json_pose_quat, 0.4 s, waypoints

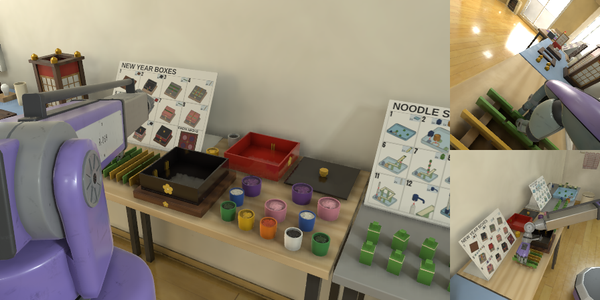R 686 497 34, 0 0 -100, -6 100 0, 3, tips 15 38 123, 21 57 122, 4 55 123, -13 53 120, -27 54 107. Base. Camera -119 -336 619, 79 42 -45, 47 -88 0
{"arm": {"position": [0.686, 0.497, 0.034], "rotation": [0.002, -0.031, 1.000, -0.001], "gripper": 0.003, "thumb": [0.015, 0.038, 0.123], "index": [0.021, 0.057, 0.122], "middle": [0.004, 0.055, 0.123], "ring": [-0.013, 0.053, 0.120], "little": [-0.027, 0.054, 0.107]}, "base": [0.000, 0.000, 0.000]}

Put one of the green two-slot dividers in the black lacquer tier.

{"arm": {"gripper": 0.000, "thumb": [0.016, 0.053, 0.117], "index": [0.021, 0.053, 0.120], "middle": [0.004, 0.050, 0.122], "ring": [-0.012, 0.050, 0.119], "little": [-0.027, 0.052, 0.107]}}
